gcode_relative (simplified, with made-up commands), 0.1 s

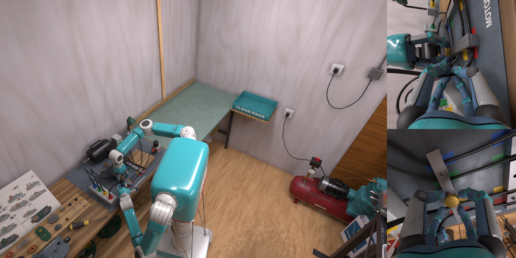R 471 -57 912, 0 0 -100, -99 -12 0, 37, tips 0 -25 123, 25 0 123, 0 25 123, -26 0 123. L 426 22 918, 59 -73 -34, -74 -33 -59, 9, tips 0 11 123, 10 0 122, 0 -11 122, -12 0 123. Base. Camera -221 782 2226, 16 -74 -65, -97 -24 4

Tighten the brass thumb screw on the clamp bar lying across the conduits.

T1 G91 G1 X-0.2 Y-0.4 Z-0.3 A0.0 B0.1 C10.9 S36.8
T1 M100 (index) -1.4 0.0 -0.1
T1 M100 (middle) 0.0 -1.9 -0.1
T1 M100 (ring) 1.9 0.0 -0.1
T2 G91 G1 X0.0 Y0.0 Z0.0 A0.0 B0.0 C0.0 S0.0
